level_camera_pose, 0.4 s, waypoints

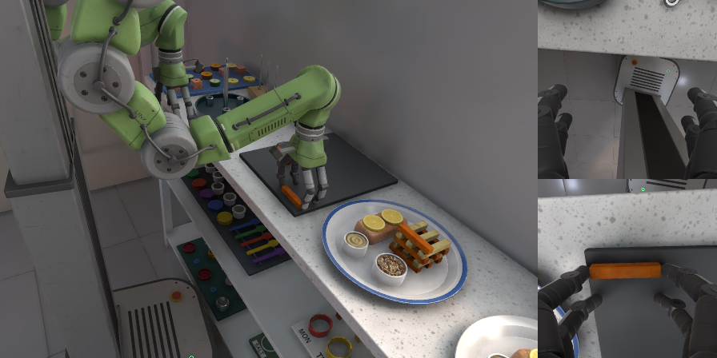R 119 535 713, 0 100 0, -51 0 86, 76, tips 19 -48 147, 18 44 147, -18 39 147, -18 -39 147. L -222 495 982, 0 100 0, 56 0 -83, 126, tips 18 74 147, 18 -74 147, -18 -74 147, -18 74 147. Base. Camera 565, 5 58 81, 100 -9 0
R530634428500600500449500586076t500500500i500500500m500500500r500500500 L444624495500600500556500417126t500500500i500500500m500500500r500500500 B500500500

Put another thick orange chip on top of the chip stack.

R531631428500600500450500586058t500507499i500490499m500492499r500509499
